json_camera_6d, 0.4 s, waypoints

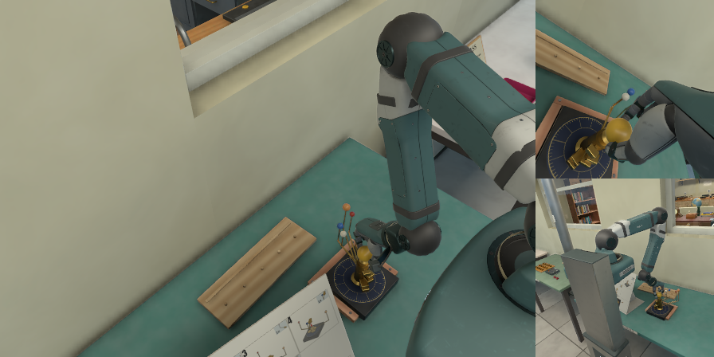R 235 177 1058, 3 67 74, -42 -66 62, 21, tips 15 21 124, 15 70 125, 7 44 64. Base. Camera 1062, -3 -67 -74
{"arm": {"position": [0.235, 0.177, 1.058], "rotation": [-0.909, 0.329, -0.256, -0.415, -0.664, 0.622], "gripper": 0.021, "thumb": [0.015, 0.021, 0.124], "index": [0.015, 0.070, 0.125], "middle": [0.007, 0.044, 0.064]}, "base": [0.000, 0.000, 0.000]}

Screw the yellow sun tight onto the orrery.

{"arm": {"position": [0.235, 0.177, 1.058], "rotation": [-0.909, 0.329, -0.256, -0.415, -0.664, 0.621], "gripper": 0.021, "thumb": [-0.001, 0.022, 0.124], "index": [0.031, 0.069, 0.125], "middle": [0.007, 0.044, 0.068]}, "base": [0.000, 0.000, 0.000]}
